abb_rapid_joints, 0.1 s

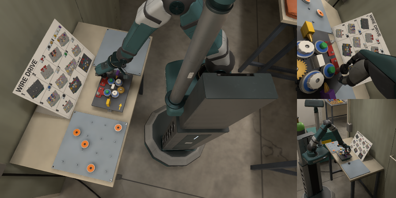R joints -80 34 123 -17 -26, 151 511 956, 28 5 -96, -18 98 0, 21, tips 16 24 125, 15 76 126, 7 44 74. Torso joints 728. Base. Camera -367 331 1827, 39 -5 -92, -2 -100 5
MoveAbsJ [-79.9,34.1,122.8,-17.2,-25.9], vmax, fine, tool0;
g_MoveTo 21.0;
Set_thumb [16.5,24.2,124.5];
Set_index [15.0,76.4,125.7];
Set_middle [6.6,44.0,74.0];
Set_torso [728.3];
Set_base [0.0,0.0,0.0];

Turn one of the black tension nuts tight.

MoveAbsJ [-79.5,36.0,118.7,-14.7,-26.0], vmax, fine, tool0;
g_MoveTo 20.3;
Set_thumb [15.4,22.5,124.5];
Set_index [15.0,69.3,125.2];
Set_middle [6.6,43.9,74.1];
Set_base [0.3,0.0,-0.1];
